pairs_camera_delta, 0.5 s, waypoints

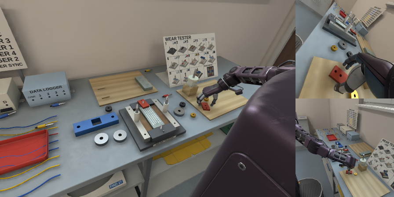R 302 29 793, -8 79 61, -100 -8 -2, 52, tips 13 7 105, 20 73 105, 5 70 105, -8 34 52, -18 33 46. Base. Camera 514, 7 -79 -61

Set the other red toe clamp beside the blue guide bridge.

position x=-91 y=-31 z=-42 rotation rx=+0.9 ry=-8.0 rz=-6.3 grip=-4 thumb thumb_x=+0 thumb_y=+2 thumb_z=+0 index index_x=+0 index_y=-3 index_z=+0 middle middle_x=+1 middle_y=+0 middle_z=+0 ring ring_x=+0 ring_y=+1 ring_z=+3 little little_x=+0 little_y=-1 little_z=+4 | base forward=+0 left=+0 turn_left=+0.0
